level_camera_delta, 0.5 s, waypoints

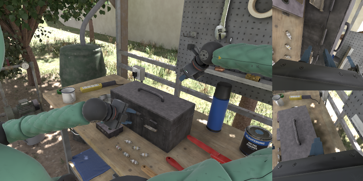R 225 313 799, -29 74 61, 79 -18 59, 0. L -13 452 675, 60 52 61, 36 -85 37, 40. Camera 602, 1 43 90, 100 -2 0

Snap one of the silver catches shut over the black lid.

R503580542501502500500 L534530434489500511460
